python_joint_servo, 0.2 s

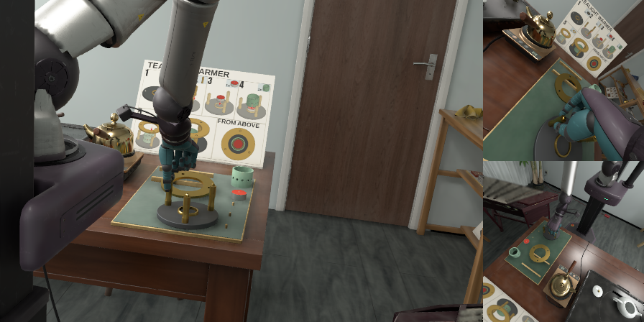R joints 36 51 28 113 12 -16 -44, 544 -54 858, 2 0 -100, 99 11 2, 6, tips 17 32 125, 16 60 126, 6 45 70, -10 42 61, -22 40 55. Torso joints 737. Camera -585 -377 1271, 95 14 -28, 18 -98 11
arm.servo_j([0.634, 0.898, 0.493, 1.974, 0.215, -0.280, -0.769])
arm.gripper.move(0.006)
arm.move_thumb(0.017, 0.032, 0.125)
arm.move_index(0.016, 0.060, 0.126)
arm.move_middle(0.006, 0.045, 0.070)
arm.move_ring(-0.010, 0.042, 0.061)
arm.move_little(-0.022, 0.040, 0.055)
torso.move(0.737)

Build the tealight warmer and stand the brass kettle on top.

arm.servo_j([0.633, 0.897, 0.493, 1.974, 0.216, -0.280, -0.768])
arm.gripper.move(0.010)
arm.move_thumb(0.013, 0.029, 0.125)
arm.move_index(0.019, 0.062, 0.126)
arm.move_middle(0.006, 0.045, 0.069)
